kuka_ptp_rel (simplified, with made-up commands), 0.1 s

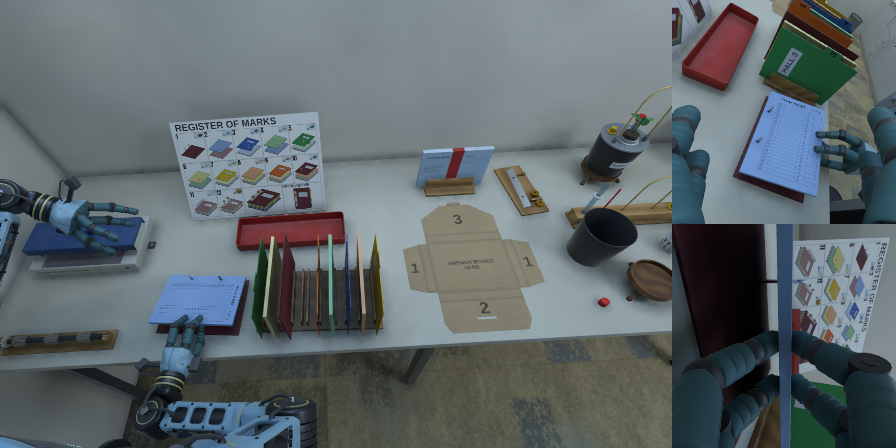R joints 24 24 -95 102 -57 -86 102, 409 -26 55, 98 2 -19, 19 1 98, 1, tips 19 -8 130, 19 9 130, -19 9 130, -19 -8 130. L joints 42 21 -12 75 -94 97 -127, 553 118 240, -1 -87 -49, -87 -24 43, 112, tips 19 66 131, 19 -66 131, -19 -66 131, -19 66 131. Torso joints 739. Base. Camera 106 -427 909, 58 6 -81, 6 -100 -3

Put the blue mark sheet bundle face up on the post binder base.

R: PTP_REL {A1 -0.02, A2 0.21, A3 1.46, A4 1.03, A5 4.13, A6 0.87, A7 -2.07}
R: GRIP(0.0)
